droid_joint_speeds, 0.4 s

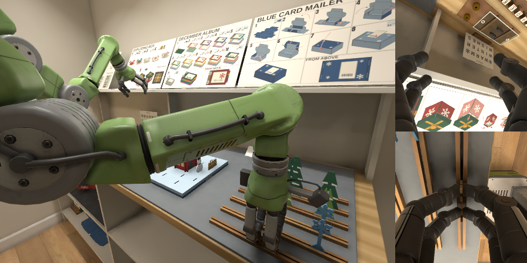R joints 31 -31 48 80 139 120 -73, 343 -357 39, 0 0 -100, -100 -2 0, 0, tips 19 -5 145, 18 7 146, -18 6 146, -18 -6 146. L joints 23 16 21 99 40 -118 -39, 609 424 306, 59 25 -77, -52 84 -12, 85, tips 18 50 147, 18 -51 146, -18 -51 146, -18 51 146. Torso joints 795. Base. Camera 36 -446 348, 75 61 -27, 62 -78 -5

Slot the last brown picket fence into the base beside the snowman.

[0.00, -0.02, 0.05, 0.02, -0.04, 0.07, -0.04, 1.00, 0.000, 0.000, 0.000, 0.000, 0.000, 0.002, 0.000, 0.000, 0.003, 0.000, -0.001, 0.003, 0.00, 0.00, 0.00, 0.00, 0.00, 0.00, 0.00, 0.33, 0.000, 0.000, 0.000, 0.000, 0.000, 0.000, 0.000, 0.000, 0.000, 0.000, 0.000, 0.000, 0.000, 0.000, 0.000, 0.000]
